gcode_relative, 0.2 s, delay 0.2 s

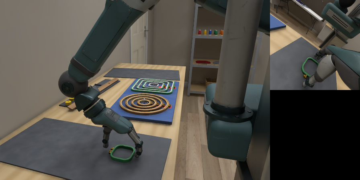R 30 427 31, 13 -1 -99, -5 -100 0, 88, tips 15 -5 124, 21 98 126, 4 98 125. Base. Camera -456 249 400, 91 25 -34, 27 -96 0

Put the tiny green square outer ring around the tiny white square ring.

G91 G1 X-0.8 Y-0.1 Z-0.8 A0.0 B0.0 C0.0 S88.3
